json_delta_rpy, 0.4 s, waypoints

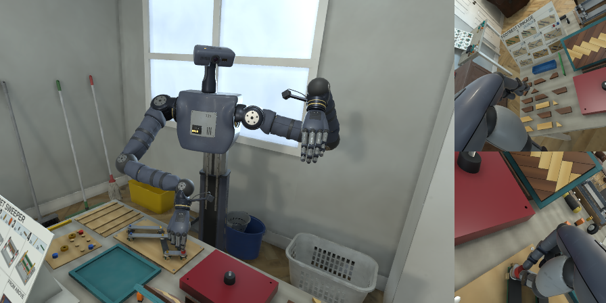R 472 64 57, 0 0 -100, 98 21 0, 0, tips 15 37 124, 16 54 125, 7 44 74, -10 40 66, -21 39 59. L 408 454 470, 0 0 -100, -100 0 0, 96, tips 15 12 123, 21 -106 124, 4 -106 125, -13 -107 122, -28 -104 102. Base. Camera 1260 415 718, -92 -24 -30, -27 96 6

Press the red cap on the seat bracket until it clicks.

{"right": {"position": {"x": -0.2, "y": 0.0, "z": -10.6}, "thumb": {"thumb_x": 0.4, "thumb_y": 6.9, "thumb_z": -2.0}, "index": {"index_x": 1.1, "index_y": -7.9, "index_z": -2.7}, "middle": {"middle_x": -0.2, "middle_y": 0.0, "middle_z": -3.0}, "ring": {"ring_x": 0.0, "ring_y": 0.0, "ring_z": -2.5}, "little": {"little_x": 0.0, "little_y": 1.0, "little_z": -2.0}}, "base": {"forward": -0.1, "left": 0.0, "turn_left": 0.0}}
